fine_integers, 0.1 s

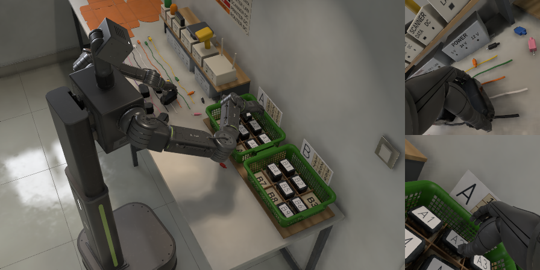R 673 -138 927, 24 0 -97, 96 -14 24, 51, tips 13 7 105, 18 71 105, 3 71 106, -11 71 102, -23 73 92. L 473 263 840, 0 0 -100, -97 -22 0, 81, tips 12 10 103, 18 -84 105, 3 -84 106, -11 -83 102, -23 -78 90. Base. Camera -399 -1187 2370, 41 55 -73, 81 -59 1
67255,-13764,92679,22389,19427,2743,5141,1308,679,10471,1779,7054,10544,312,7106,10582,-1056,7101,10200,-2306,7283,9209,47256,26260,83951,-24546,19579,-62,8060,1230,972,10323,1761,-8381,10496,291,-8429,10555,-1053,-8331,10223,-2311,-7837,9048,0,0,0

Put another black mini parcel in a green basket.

64907,-12173,96372,22327,20935,5960,6274,1309,-21,10471,1779,7854,10544,312,7906,10582,-1056,7901,10200,-2306,7783,9009,47371,25185,89682,-24492,20064,-1374,6594,1199,-807,10654,1696,-7139,10688,304,-7919,10600,-1047,-8096,10211,-2308,-7864,9075,-5,8,4
